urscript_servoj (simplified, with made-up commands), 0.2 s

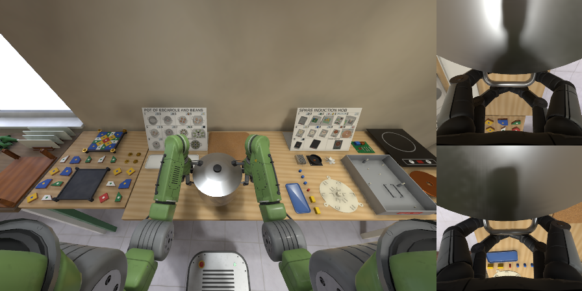R joints -7 -19 69 60 123 143 131, 477 -151 150, 0 -1 -100, 100 -1 0, 54, tips 18 -38 145, 18 32 144, -18 5 140, -18 -6 140. L joints -6 -19 69 61 123 143 129, 479 161 150, 0 1 -100, -100 0 0, 52, tips 18 38 146, 18 -29 145, -18 -5 140, -18 6 140. Torso joints 843. Base. Head 0 49. Camera 114 0 827, 65 0 -76, 0 -100 0
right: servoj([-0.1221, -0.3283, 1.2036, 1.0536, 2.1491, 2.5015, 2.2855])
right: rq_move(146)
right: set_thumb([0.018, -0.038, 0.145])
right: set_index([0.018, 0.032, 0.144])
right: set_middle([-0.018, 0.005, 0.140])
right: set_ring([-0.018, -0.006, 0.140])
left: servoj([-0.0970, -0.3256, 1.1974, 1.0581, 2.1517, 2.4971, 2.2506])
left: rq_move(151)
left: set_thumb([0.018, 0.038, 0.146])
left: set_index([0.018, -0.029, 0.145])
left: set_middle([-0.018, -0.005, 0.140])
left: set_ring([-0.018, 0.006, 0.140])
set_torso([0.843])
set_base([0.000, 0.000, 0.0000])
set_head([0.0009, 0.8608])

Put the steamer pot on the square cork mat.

right: servoj([-0.1195, -0.3370, 1.2342, 1.0504, 2.1373, 2.5282, 2.2637])
right: rq_move(178)
right: set_thumb([0.019, -0.010, 0.138])
right: set_index([0.018, -0.007, 0.131])
right: set_middle([-0.018, -0.007, 0.134])
right: set_ring([-0.018, 0.006, 0.134])
left: servoj([-0.0948, -0.3313, 1.2290, 1.0502, 2.1373, 2.5262, 2.2278])
left: rq_move(182)
left: set_thumb([0.018, 0.011, 0.139])
left: set_index([0.018, 0.008, 0.131])
left: set_middle([-0.018, 0.006, 0.134])
left: set_ring([-0.018, -0.006, 0.134])
set_torso([0.844])
set_head([-0.0021, 0.8605])
